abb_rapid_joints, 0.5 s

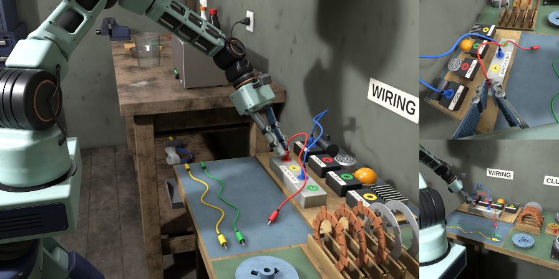R joints -63 57 -46 91 -2 42 92, 590 145 71, 35 -52 -78, -84 -55 -1, 10. Torso joints 341. Base. Camera 190 -764 516, 21 90 -39, 97 -23 -1
MoveAbsJ [-62.7,56.5,-46.3,90.9,-2.4,42.1,91.6], vmax, fine, tool0;
g_MoveTo 10.3;
Set_torso [340.6];
Set_base [0.0,0.0,0.0];

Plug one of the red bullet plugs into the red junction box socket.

MoveAbsJ [-62.2,55.8,-46.0,90.6,-2.3,43.1,90.6], vmax, fine, tool0;
g_MoveTo 23.4;
